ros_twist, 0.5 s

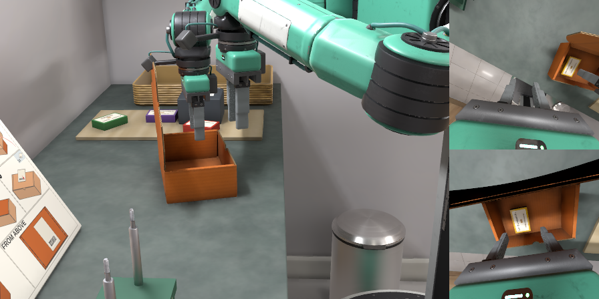R 550 -18 126, 0 1 -100, 0 -100 -1, 70. L 503 196 213, 1 1 -100, 10 -100 -1, 36. Base. Camera 678 1111 518, -15 -92 -36, -98 17 -3

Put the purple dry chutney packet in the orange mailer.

right_twist: {linear: {x: 0.013, y: -0.252, z: 0.037}, angular: {x: -0.01, y: 0.00, z: -0.02}}
right_gripper: {position: 0.070}
left_twist: {linear: {x: 0.000, y: -0.001, z: 0.000}, angular: {x: 0.00, y: 0.00, z: 0.00}}
left_gripper: {position: 0.036}
cmd_vel: {linear: {x: 0.000, y: 0.000}, angular: {z: 0.000}}
